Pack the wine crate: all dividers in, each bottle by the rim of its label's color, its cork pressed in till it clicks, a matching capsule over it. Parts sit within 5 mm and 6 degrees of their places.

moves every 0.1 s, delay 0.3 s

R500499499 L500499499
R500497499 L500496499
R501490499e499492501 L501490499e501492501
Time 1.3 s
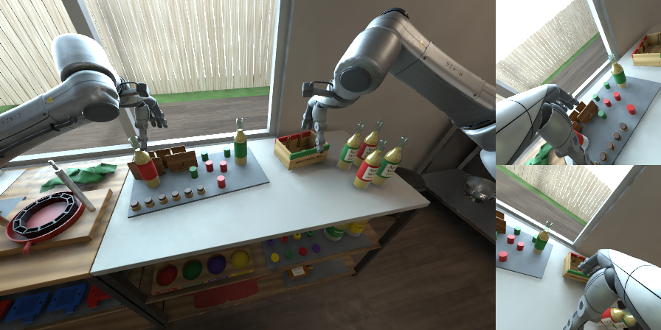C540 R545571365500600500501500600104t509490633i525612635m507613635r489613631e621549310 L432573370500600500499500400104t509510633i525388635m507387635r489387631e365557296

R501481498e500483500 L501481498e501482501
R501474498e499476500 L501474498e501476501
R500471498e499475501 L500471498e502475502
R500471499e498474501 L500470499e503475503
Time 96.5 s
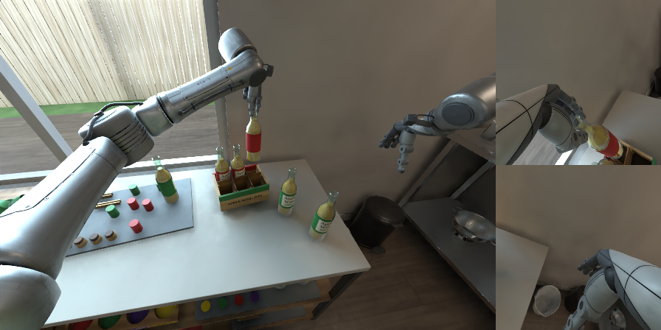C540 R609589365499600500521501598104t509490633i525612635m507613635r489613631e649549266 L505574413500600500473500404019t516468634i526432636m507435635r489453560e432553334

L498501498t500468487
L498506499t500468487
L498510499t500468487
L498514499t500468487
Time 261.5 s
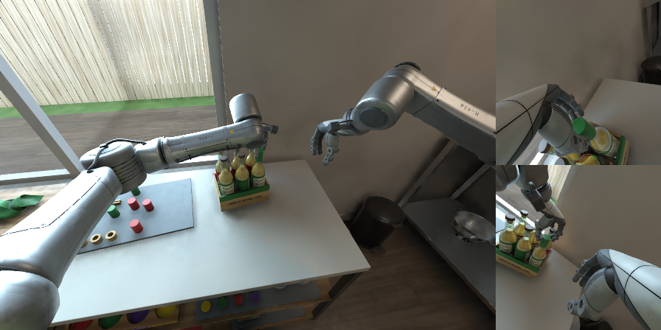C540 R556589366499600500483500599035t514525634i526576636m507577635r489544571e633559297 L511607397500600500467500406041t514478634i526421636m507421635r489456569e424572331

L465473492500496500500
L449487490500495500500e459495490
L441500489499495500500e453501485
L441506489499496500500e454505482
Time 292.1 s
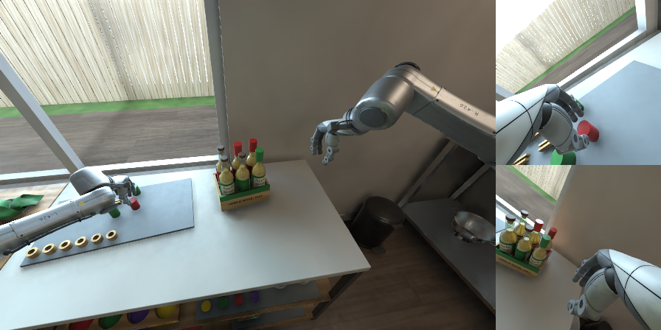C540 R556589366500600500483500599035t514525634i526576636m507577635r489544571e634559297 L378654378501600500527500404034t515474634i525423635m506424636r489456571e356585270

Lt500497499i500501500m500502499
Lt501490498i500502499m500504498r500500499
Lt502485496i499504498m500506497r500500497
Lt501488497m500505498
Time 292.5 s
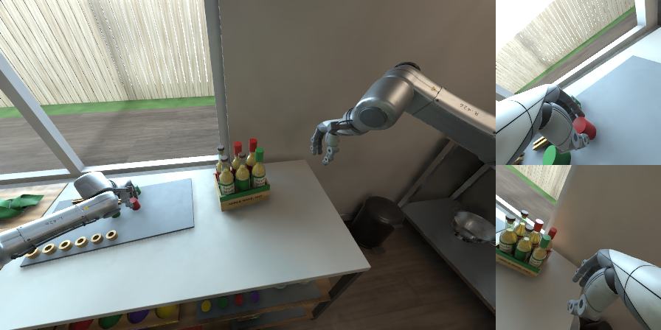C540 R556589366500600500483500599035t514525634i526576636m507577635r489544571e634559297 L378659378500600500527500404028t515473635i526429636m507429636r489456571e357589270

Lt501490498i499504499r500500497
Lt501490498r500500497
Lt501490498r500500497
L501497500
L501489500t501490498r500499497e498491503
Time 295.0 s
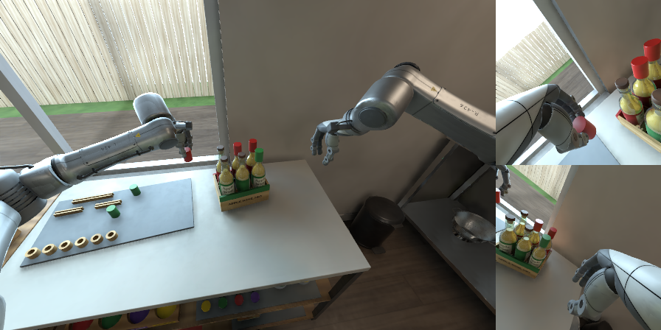C540 R556589366500600500483500599035t514525634i526576636m507577635r489544571e634559297 L444604396500600500499500400026t515471634i526428636m507429636r489454560e380573310

L544478510501506500500
L531493506
L516507503
L505510500
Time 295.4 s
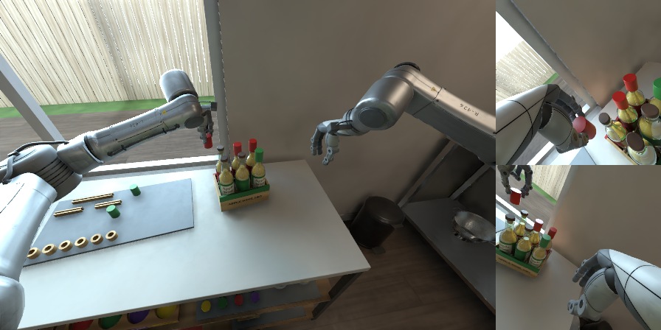C540 R556589366500600500483500599035t514525634i526576636m507577635r489544571e634559297 L464592401500600499491499400026t515471634i526428635m507429636r489454560e395567321

hold
hold
hold
hold
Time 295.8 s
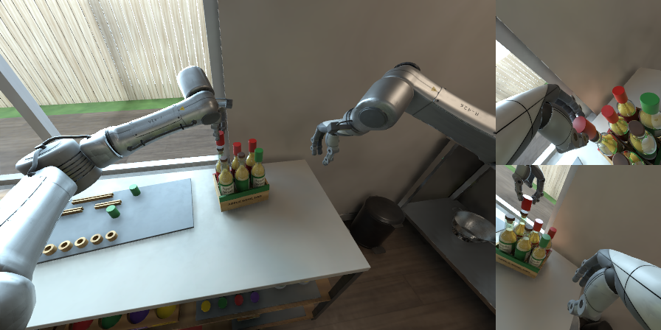C540 R556589366499600500483500599035t514525634i526576636m507577635r489544571e633559297 L473593403500600500488500401026t515471634i526428635m507429636r489454560e401567325

L499500499
hold
L497501498
hold
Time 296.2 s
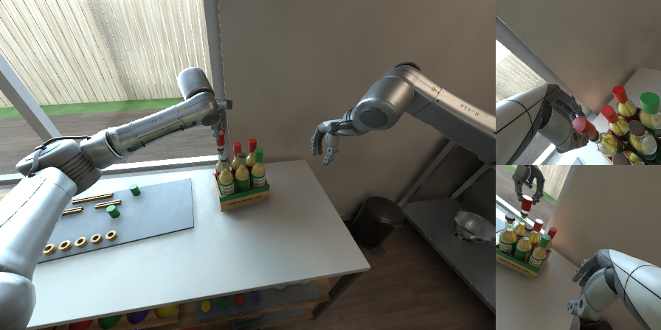C540 R556589366499600500483500599035t514525634i526576636m507577635r489544571e633559297 L473593403500600500488500401026t515471634i526428635m507429636r489454560e401567325

hold
hold
L499505499
L499512499
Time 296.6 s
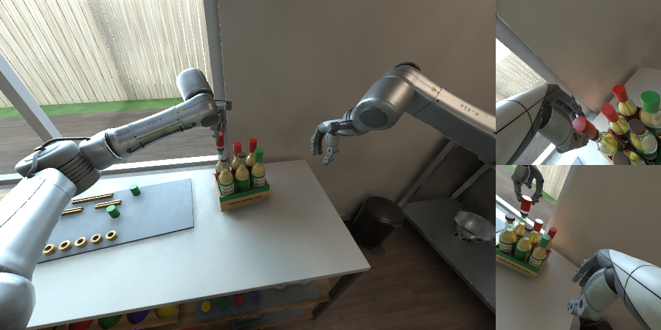C540 R556589366499600500483500599035t514525634i526576636m507577635r489544571e634559297 L472593403500600500488500401026t515471634i526428635m507429636r489454560e401567324

L499516499
L499517499
L499519498
L499520498
L499519499
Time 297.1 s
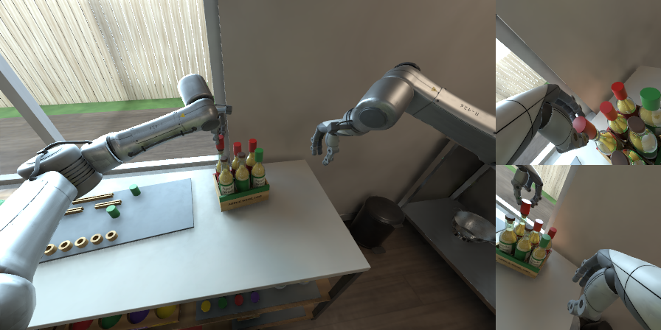C540 R556589366499600500483500599035t514525634i526576636m507577635r489544571e633559297 L472598403500600500488500401026t515471634i526428635m507429636r489454560e401570324

L499516499e501506499
L499510498
hold
Lt503489497m499505498
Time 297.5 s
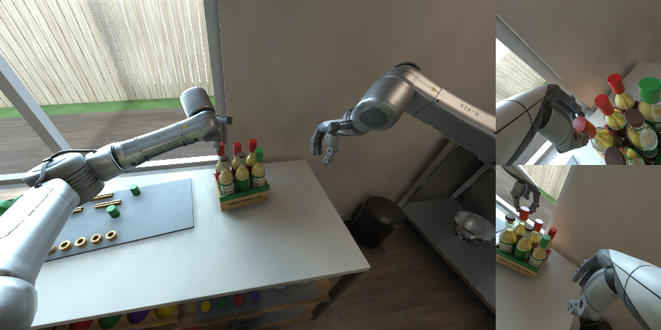C540 R556589366499600500483500599035t514525634i526576636m507577635r489544571e634559297 L472606403500600500488500401026t515471634i526428635m507429636r489454560e401575323

Lt503487497m499506498
Lt502490498m500505499
Lt501497500i500502500m500502500
L499499499t500501500i500499500m501500500
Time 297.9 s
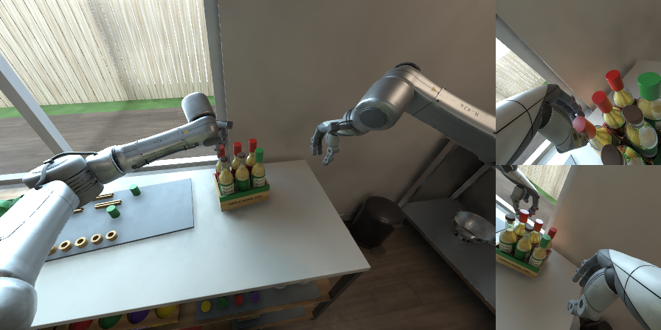C540 R556589366499600500483500599035t514525634i526576636m507577635r489544571e633559297 L472608403500600500488500401026t515471634i526428635m507429636r489454560e400575322

Lt500501500m500499500
Lt500501500i500499500
Lt500501500i500499500m500499500
Lt500503500i500497500m500497500
Lt499505500i500495500m500494500r500501503
Lt499504500r500502506
L500498499t500502500r500503507
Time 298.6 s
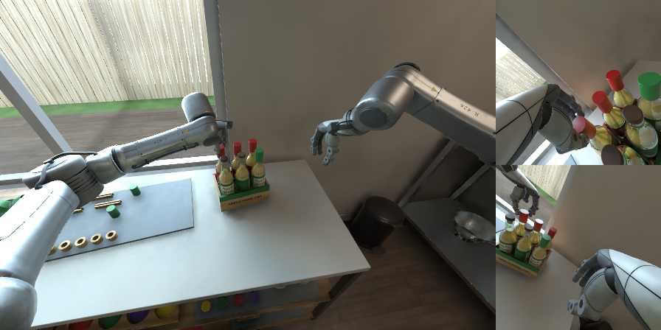C540 R556589366499600500483500599035t514525634i526576636m507577635r489544571e633559297 L472608403500600500488500401030t515473635i526427636m507428636r489454560e400575322

L500497499r500502507
hold
Lr500500503
Lt500499500
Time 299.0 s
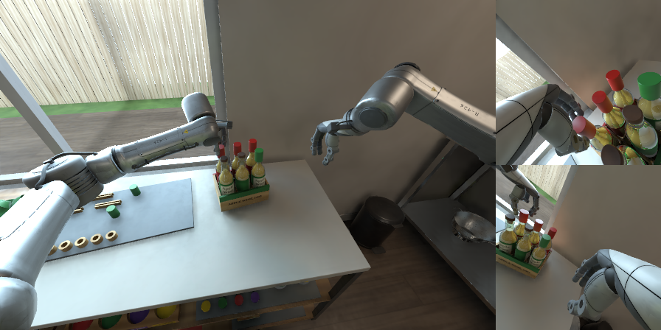C540 R556589366499600500483500599035t514525634i526576636m507577635r489544571e634559297 L472608403500600500488500401040t514477635i526422636m507422636r489456566e400575322

hold
L499494498t500502500i500498500m500498500
L499486498t499504500i500496500m500496500
L495477498
L488473498500499500500
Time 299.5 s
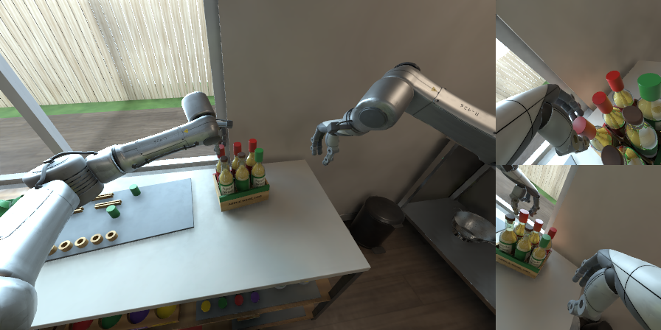C540 R556589366499600500483500599035t514525634i526576636m507577635r489544571e633559297 L472608403500600500488500401039t514477634i526422636m507422636r489457571e400575322

L476481498500498500500m500499499
L461499497499498500500m500500499
L451515496499498500500
L447520497500497500500
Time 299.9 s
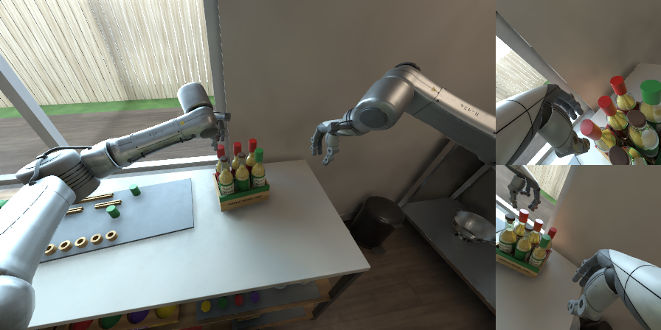C540 R556589366499600500483500599035t514525634i526576636m507577635r489544571e633559297 L470600403500600501489501401047t513480634i526418636m507418636r489457571e399571323

L448521496500497500500e470507477
L448520496500498500500e471504477
L449519496500498500500e474505477
L449520496500497500500e476504477
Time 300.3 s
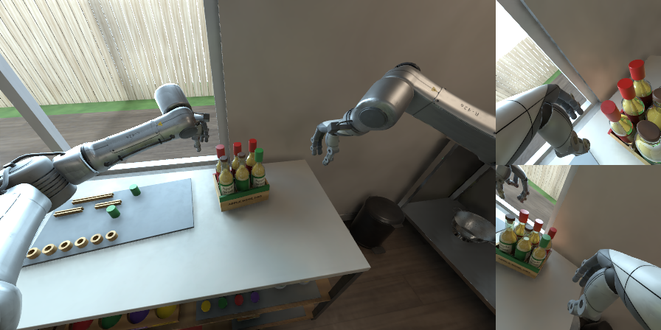C540 R556589366499600500483500599035t514525634i526576636m507577635r489544571e634559297 L453603402500600500492500400047t513481635i526418636m507418635r489457571e388573315

L449520496500497500500
L448521496500498500500
L449520496500498500500
L449520496500497500500
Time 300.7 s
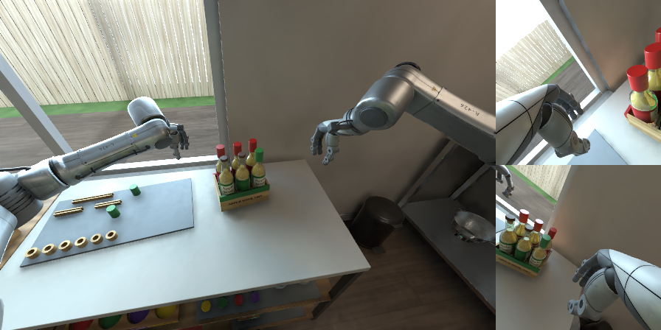C540 R556589366499600500483500599035t514525634i526576636m507577635r489544571e634559297 L432612401500600500496500400047t513481635i526418636m507418635r489457571e376574305

L450519496500497500500
L449519496500497500500
L450520496
L449520496501498500500
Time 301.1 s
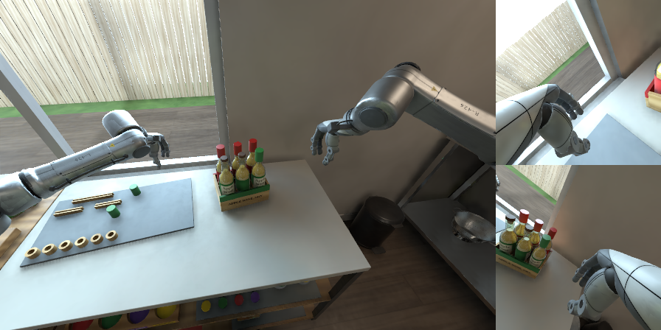C540 R556589366499600500483500599035t514525634i526576636m507577635r489544571e634559297 L411621400500600500499500400047t513481635i526418636m507418635r489457571e367575296

L450521496501497501500
L451523497501497501500e496503493
L459528497500497500500
L468534497
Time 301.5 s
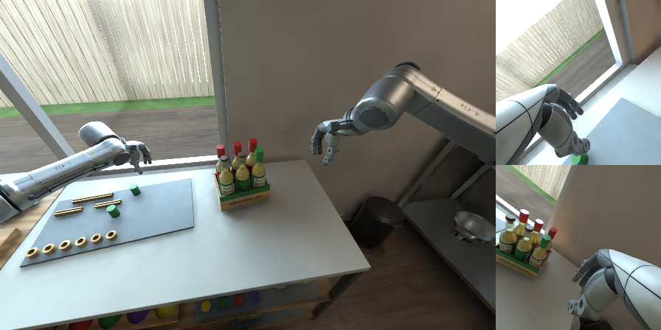C540 R556589366499600500483500599035t514525634i526576636m507577635r489544571e634559297 L390629399500600500502500400047t513481635i526418636m507418635r489457571e362576288

L480535497
L491529498
L498518498
L501507499
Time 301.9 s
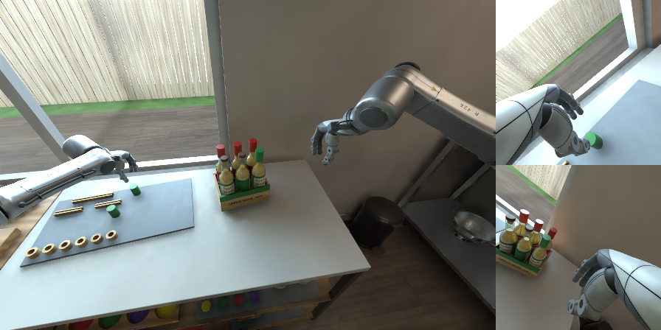C540 R556589366500600500483500599035t514525634i526576636m507577635r489544571e634559297 L372641398501600499505499400047t513481635i526418636m507418635r489457571e361578285

hold
hold
hold
hold
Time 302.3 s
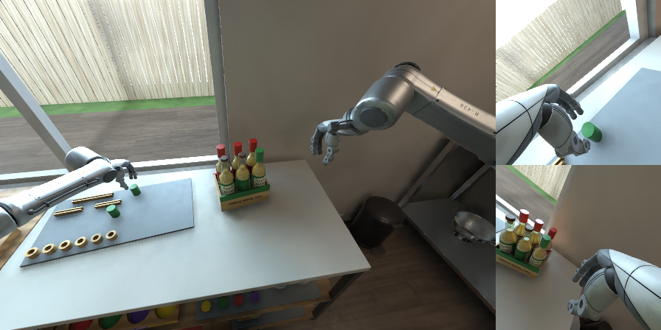C540 R556589366500600500483500599035t514525634i526576636m507577635r489544571e634559297 L370650398501600500506499400047t513481635i526418636m507418635r489457571e363583285

hold
L502498499
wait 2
L501499499
hold
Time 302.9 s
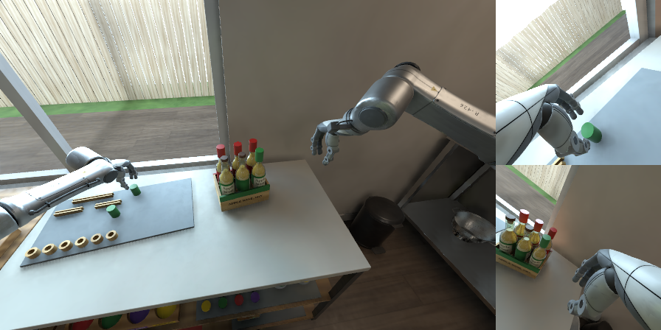C540 R556589366500600500483500599035t514525634i526576636m507577635r489544571e634559297 L370650398500600500506500400047t513481635i526418636m507418635r489457571e363583285

L501500499t501497500i499503500m500501500
L500504499t501494500i499506500m500505500
L500510499t501494500i500506500
L501515499t501495500i500506500m500505500
L501516499t501495500i500506500m500505500
L501515498t501495500i500506500m500505500
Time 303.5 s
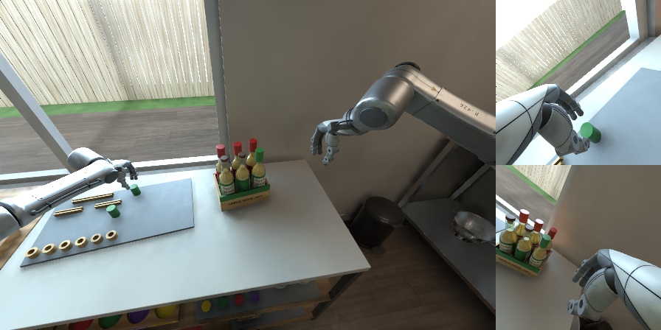C540 R556589366500600500483500599035t514525634i526576636m507577635r489544571e634559297 L370651398500600500506500400040t514477635i525422636m507421635r489457571e363583285

L500512498t501495500i500506500m500505500
L500507499t500500499i500501499m500502500
Lt500494498i499504498m500502499
Lt501488497i499505498m500503498r500500497
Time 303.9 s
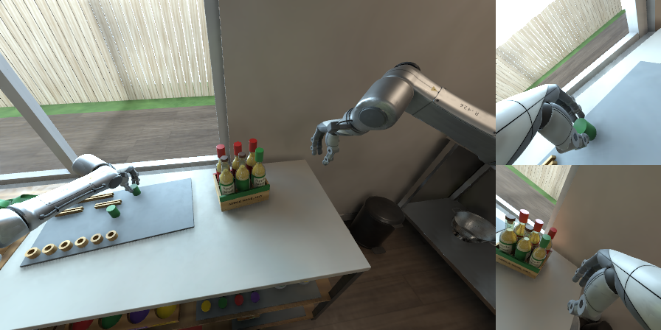C540 R556589366500600500483500599035t514525634i526576636m507577635r489544571e634559297 L370658398500600500506500400029t515472635i526428636m507427635r489457571e365587286

Lt502483496i499507499m500505498
Lt501485496r500500497
Lt501486496i499508498r500500497
Lt501486497m500506498r500500497
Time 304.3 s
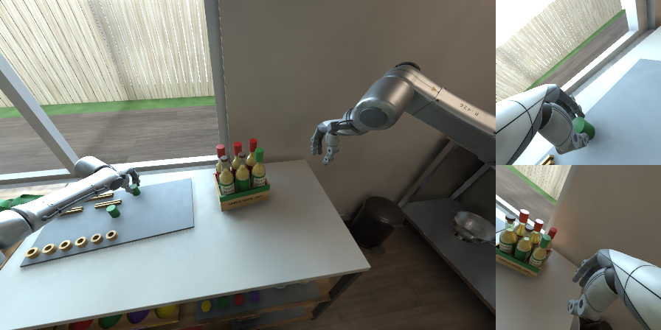C540 R556589366500600500483500599035t514525634i526576636m507577635r489544571e634559297 L370659398500600500506500400027t515471634i526429635m507428635r489457569e366588286

L501499499t501487497r500500497
L501497499t501487497r500499497
L501489499t501486496r500499497
L501478499t501486496r500499497
